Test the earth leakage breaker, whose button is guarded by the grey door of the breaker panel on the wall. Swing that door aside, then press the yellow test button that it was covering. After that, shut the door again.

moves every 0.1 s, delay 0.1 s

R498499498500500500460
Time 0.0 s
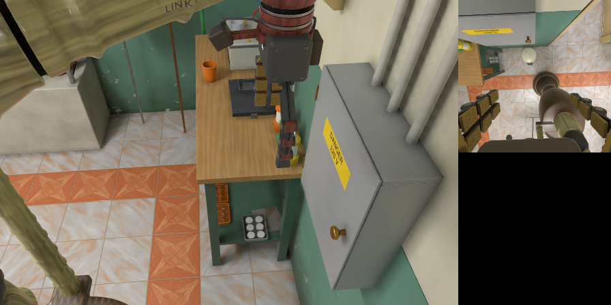C545 R517594357500600500507500400132e430546302

R500504499500500499460
R503512500500500496460
R508524501501500493500
R512536502501500490460
R515544503501500488460
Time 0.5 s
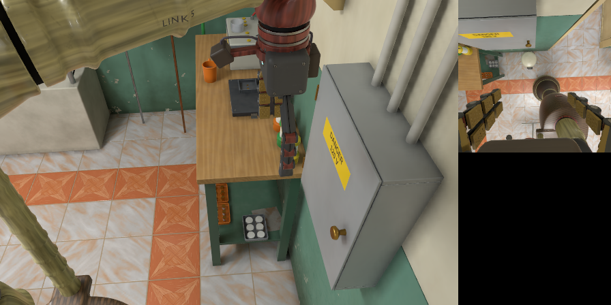C545 R520601357507600500507500400121e428546301

R516548504501500486460
R517549504502500486460
R517549503502500486460
R517548503502500486463
R517548504501500486500
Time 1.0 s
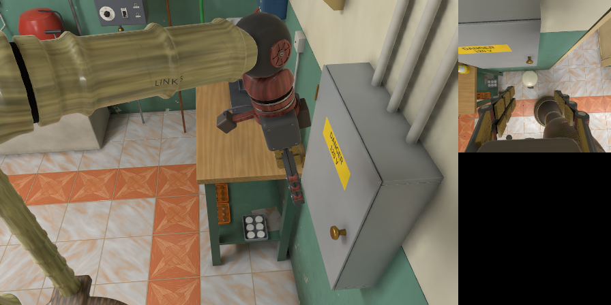C545 R529627360529596501506500400075e424548298

R517548504501500486500
R517549504501500486500
R516547503502500486500
R515543503502500487500
R511533502501500490500
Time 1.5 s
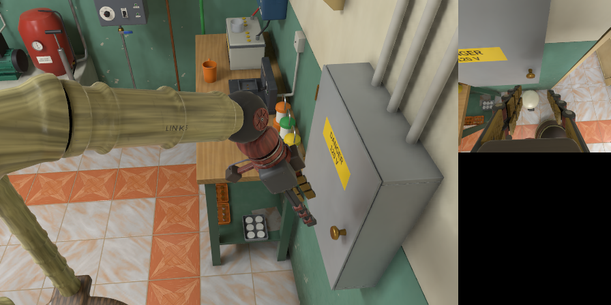C545 R538652363550586502505500400052e427551301

R506521501501500493500
R502509500
hold
R499498498
R499499498
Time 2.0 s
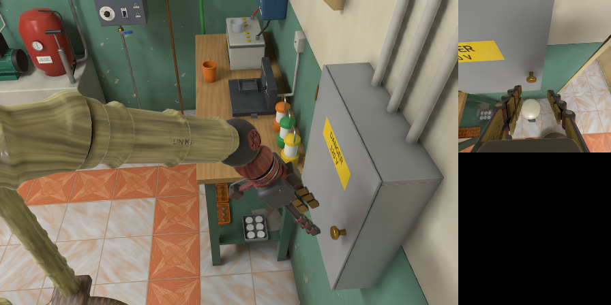C545 R541660364557582503505500400052e429554303

hold
R503503500
R510510501
R519521503500499499500
R527531505
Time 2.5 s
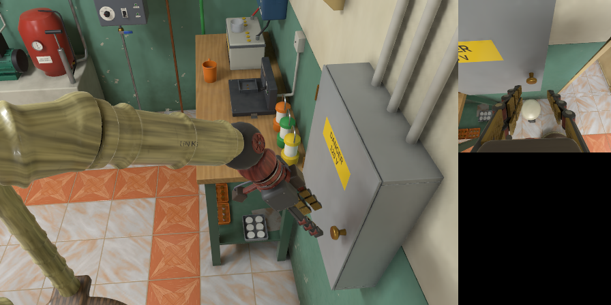C545 R543663364557582503505500400052e432554305

R528533505
R524528504
R516520502501499499500
R509514499
R504507498
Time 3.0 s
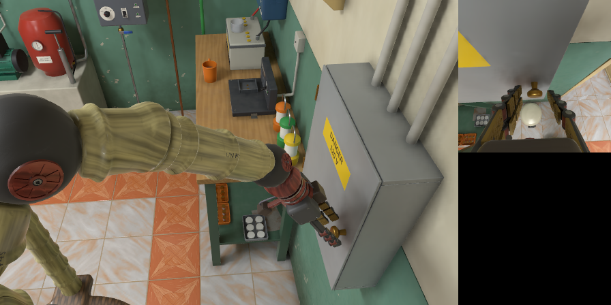C545 R557679367557582504507500400052e446560314

R502502498
hold
R500498500500500500460
R499498500500500500460
R498498499500500500460
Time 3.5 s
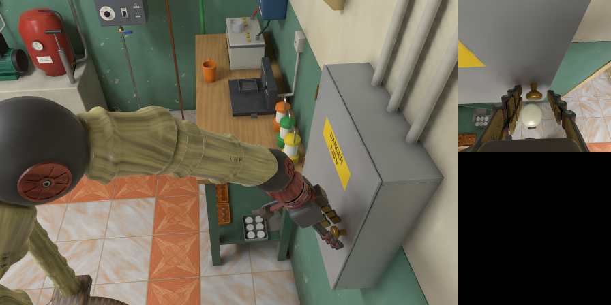C545 R558680367557582504507500400052e448562315

hold
hold
R499498498500500500460
R499498499500500500460
R499499499500500500464
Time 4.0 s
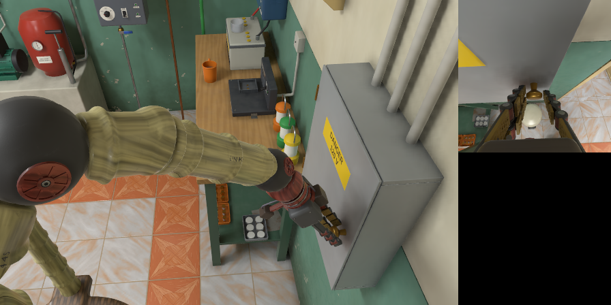C545 R557680367557582504507500400032e448562315

hold
hold
hold
R496499499500501500500
R491498499500503500500
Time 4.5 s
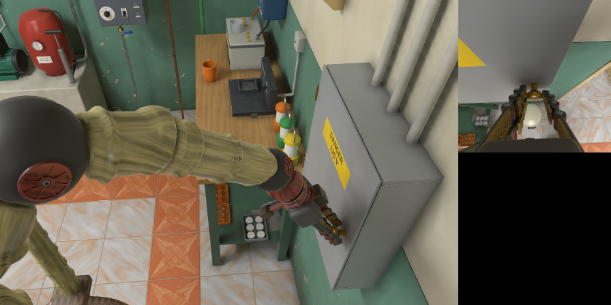C545 R557680367557582504507500400031e448562315

R482498499500506500500
R471498500500509500500
R459498503500512500500
R451499506500514500500
R447499510501515500500
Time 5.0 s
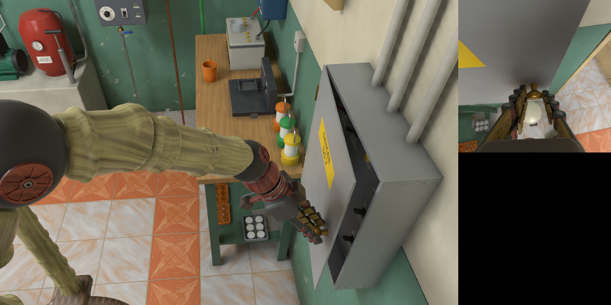C545 R547680367558581496494500400031e442562314

R447499514501515501500
R448499518501515501500
R449499521501515501500
R450499524501515501500
R451499528501515501500
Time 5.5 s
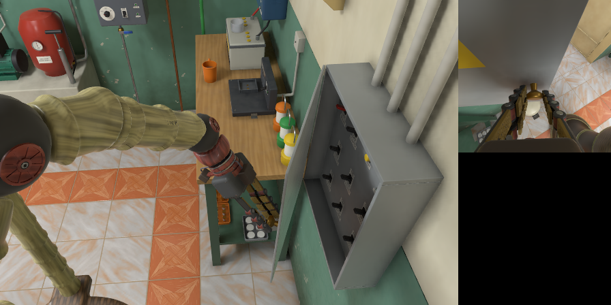C545 R520681375554581478463500407031e436563319

R453499531501515501500
R455499534501514501500
R458499537501514500500
R460499539501514500500
R463499542502515500500
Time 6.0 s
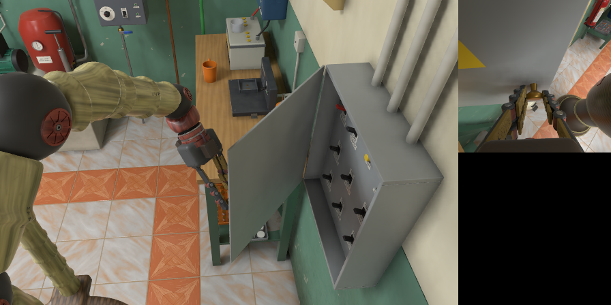C545 R497680392544581462435499424031e436567335

R466499544502515500500
R469499546502514500500
R472499548502514500500
R475499549501514500500
R479499551501514500500
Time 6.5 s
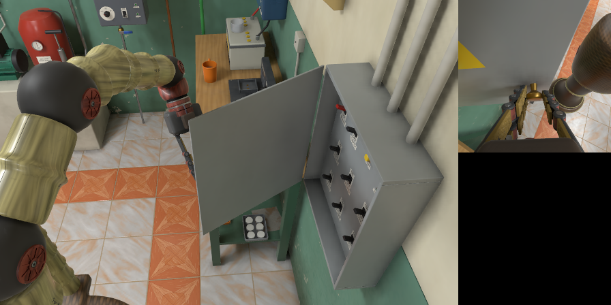C545 R480680415530581450415500448030e436577357

R483499550501513499500
R486499549502513499500
R491499540502510499500
R495499527502506499521
R498499513
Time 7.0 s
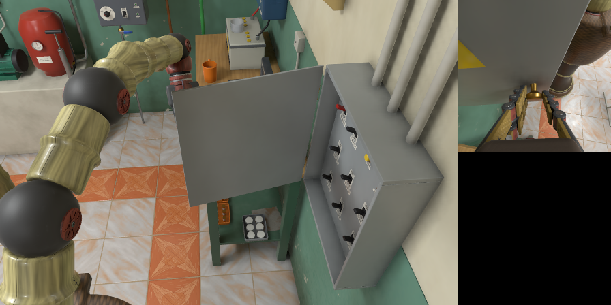C545 R470681441513581443403500476030e440594379

R500499504501498499500
hold
hold
hold
hold
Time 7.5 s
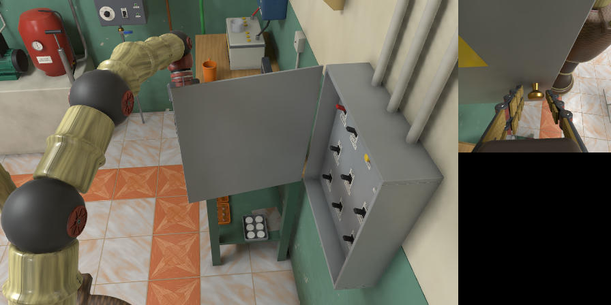C545 R471681443514582444403500476046e440596382

hold
hold
hold
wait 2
R498498497
R498497497
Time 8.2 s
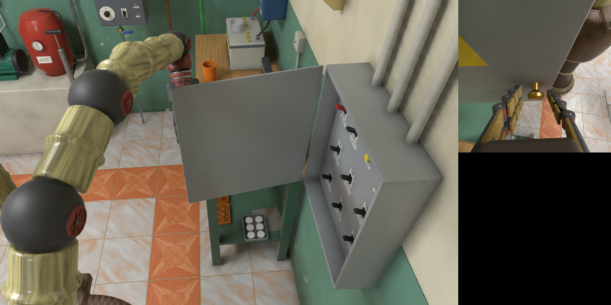C545 R471681444514582444403501476052e440596382

R498497497
hold
hold
hold
R501488502502499499500
R504477505503496497500
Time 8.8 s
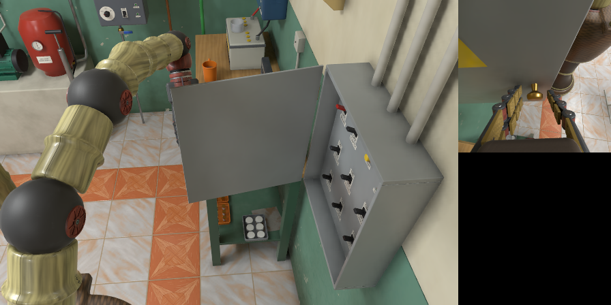C545 R470680443515582444403501476052e439596381

R508462510505493495500
R511455512505491494460
R515448514506490493460
R518448513506490492460
R521447512505490492500
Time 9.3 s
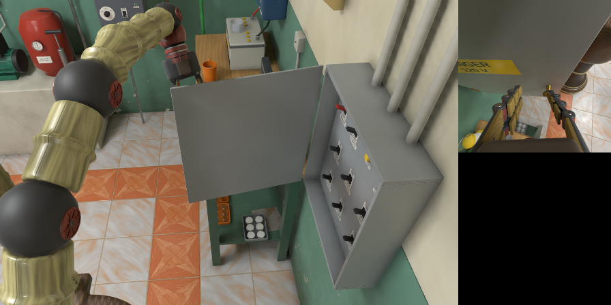C545 R477660450530584455408512463051e437589378

R522448510505490492460
R523449508504491492460
R524449506503491492464
R525449504502492492500
R527450500502492492500
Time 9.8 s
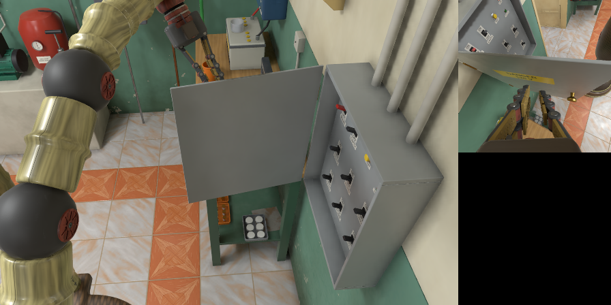C545 R489634455547582467418527450014e436582374

R531453493501492491500
R534458484500492491500
R536468474499492492500
R537478466499493492500
R537490459498493492500
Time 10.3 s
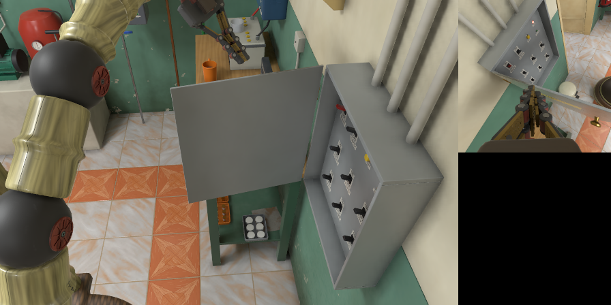C545 R507614449562574475430538439000e438574365

R536498457498494493500
R534506457498494493500
R534510458498495493500
R533514458497495493500
R533516457497495494500
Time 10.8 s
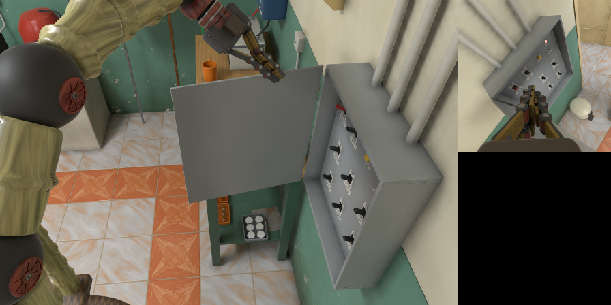C545 R526615427574564479442544431000e438563344

R532520458497496493500
R532522459497496492500
R531526461497496492500
R531528463496497492500
R529529466496498491500
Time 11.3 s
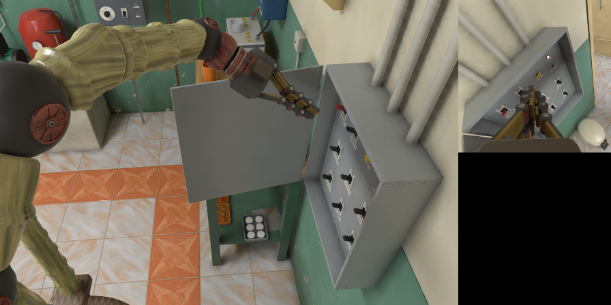C545 R542625409582554482453546425000e438561330

R526528471496498491500
R518521478497498494500
R510512485498499496500
R503504492
hold
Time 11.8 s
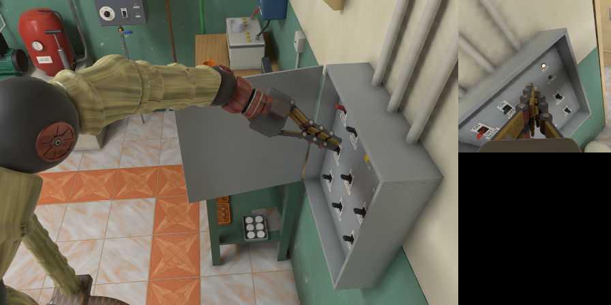C545 R554637396588543482461546420000e441564327

hold
hold
R505506499
R512515499
R521527500
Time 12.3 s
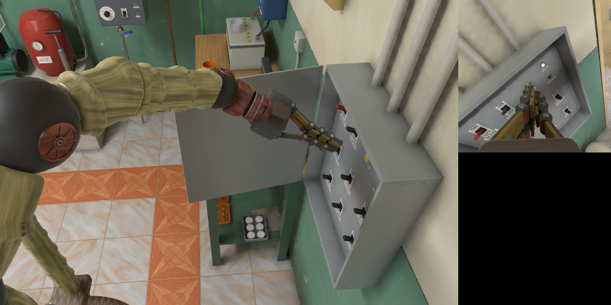C545 R555640396589543482461546420000e441564327

R526533502
R527528502500499499500
R525516501
R521505499
R517500498
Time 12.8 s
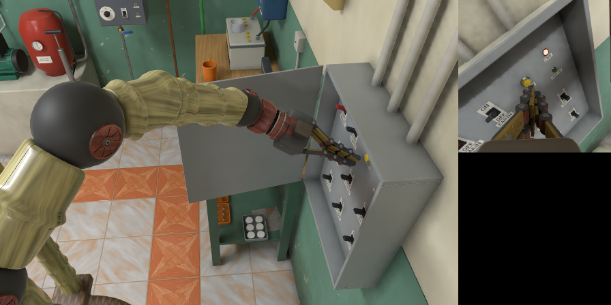C545 R569653397589542482462546420000e451571335

R513497499
R511497500
hold
hold
hold
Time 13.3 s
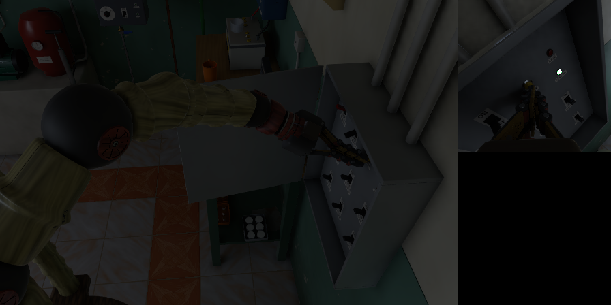C545 R573653397589542482462546420000e454573337

hold
hold
R496497498
R483496498500499501500
R466490500501499502500
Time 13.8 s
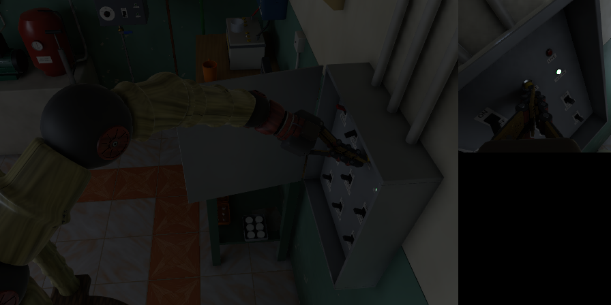C545 R572653397589542482462547420000e454573337

R452482503501499504500
R448469509502500507500
R453460515502500509500
R459458520502500510500
R462461522502500511500
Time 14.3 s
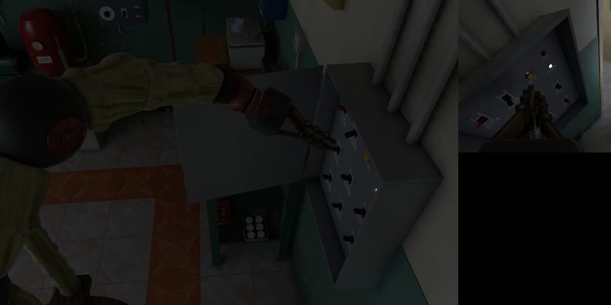C545 R550640402585551485458545421000e442565330

R462462524502501511500
R459463525501502510500
R457467528501502509500
R456470531500502508500
R455474533500503507500
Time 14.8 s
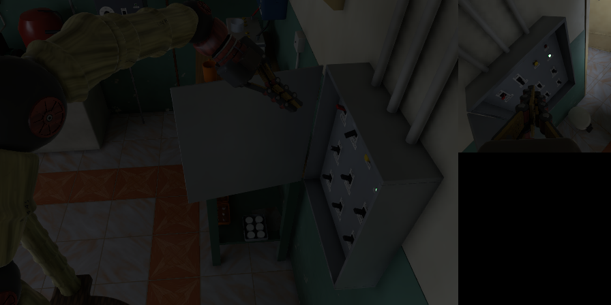C545 R531623416575565484450539423000e437560331

R455476534499503506500
R456480535499503506500
R455483536499504506500
R454488536499504506500
R453494535499504507500
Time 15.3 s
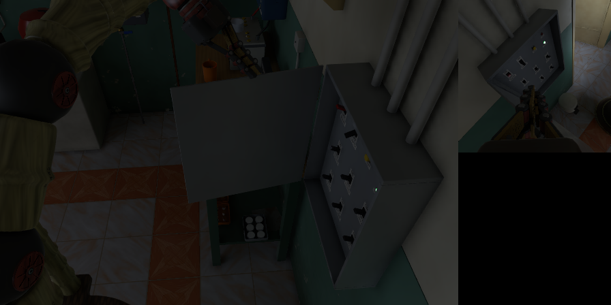C545 R509613435566572479441532426000e436563345

R452504532498505507500
R451514527498505507500
R453527519498505507500
R455536510498505507500
R459542500497506507500
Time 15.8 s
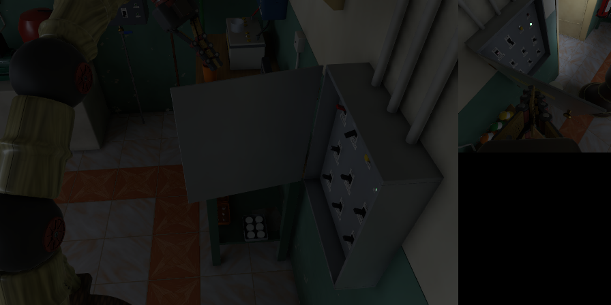C545 R488618450556578473433524430000e432572364

R462544494496506507500
R469541488496505507500
R476535483497504506500
R489520475498503504500
R500507466
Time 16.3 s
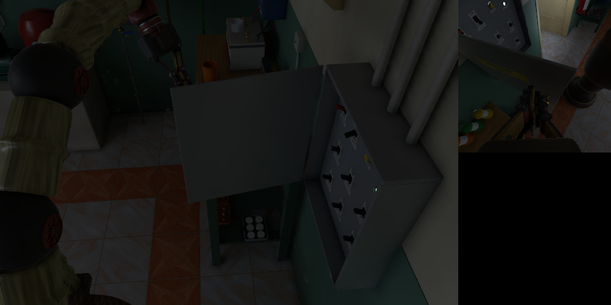C545 R470642446544582462424511435000e429576367

R510499456500500499500
R515498448500499497500
R519498445500499497500
R522498446499499497500
R526499449499499497500
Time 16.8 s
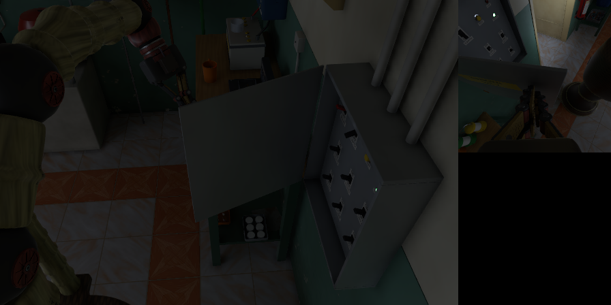C545 R478643422546580463425513435000e429565348

R529500451499499496500
R532499452500499496500
R536499453500499497500
R539498456500499497500
R542499459499499496500
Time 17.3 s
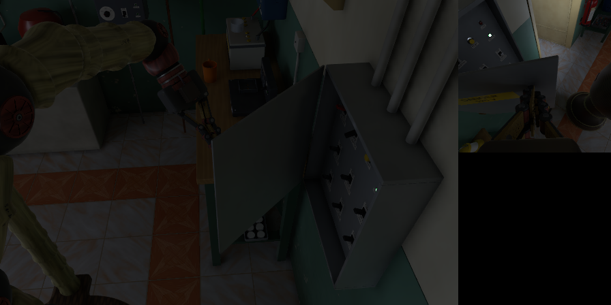C545 R494643397552577463427517433000e430559327

R545499464499498496500
R548498468500498496500
R550498471500498496500
R552498474500498496500
R554499478500498496500
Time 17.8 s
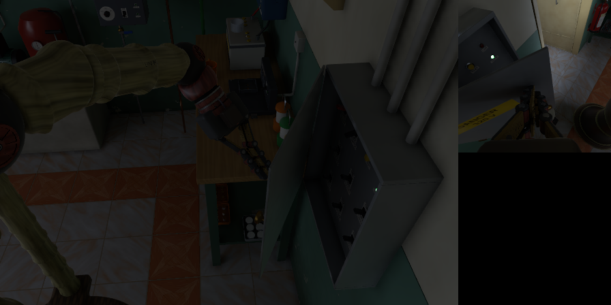C545 R519644380557574465430521431000e432557317

R556498482
R555498487500499496500
R552498491500498496500
R542498495
R531497497500499497500
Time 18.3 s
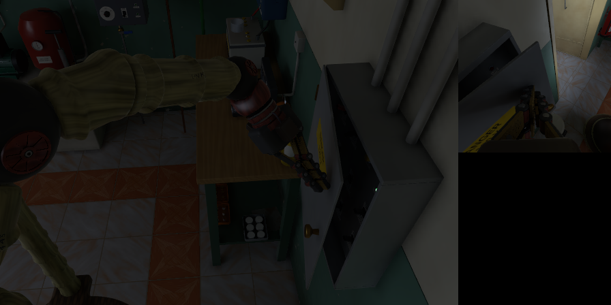C545 R546645372561572466433523430000e440559319

R524497499
R522497500500499498500
R520498499
R516498499501499499500
R509498499
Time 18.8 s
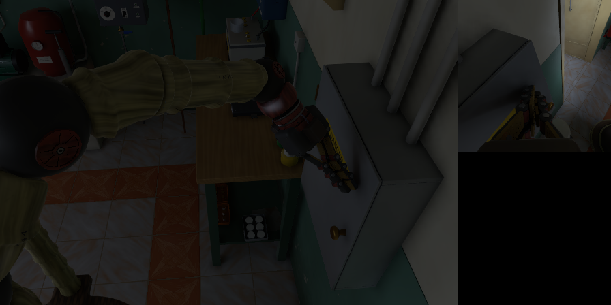C545 R559644372563570466434525429000e446561323

hold
hold
R495498498500499499540
R485496498500499499540
R470489500500500499540
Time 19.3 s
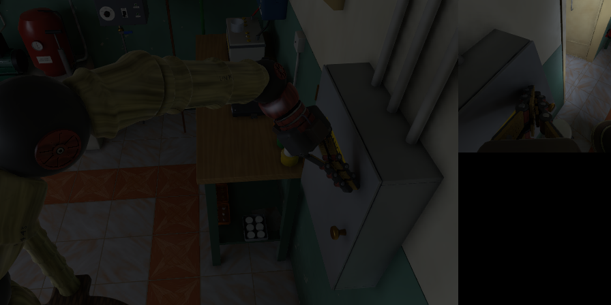C545 R559644372564570467435526429000e447561323

R458480504500500500540
R453474508500500500540
R455472509500500500540
R460474509500501501540
R467477508500501501540
